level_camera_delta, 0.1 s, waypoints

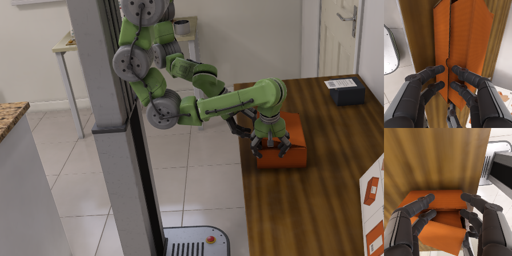R 172 763 1176, 4 96 29, -99 0 11, 49, tips 18 -33 147, 18 33 147, -18 32 147, -18 -33 147. L 126 752 1299, 57 82 -6, 82 -57 -10, 12, tips 19 14 147, 18 -14 147, -18 -14 147, -18 13 147. Base. Camera 849, -5 49 87, 99 11 0

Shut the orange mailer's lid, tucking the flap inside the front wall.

R499511500499501501501t500501500i500500500m500497502r500501501 L508480499500500501501t500500500i500500500m500500500r500506501 B500500500
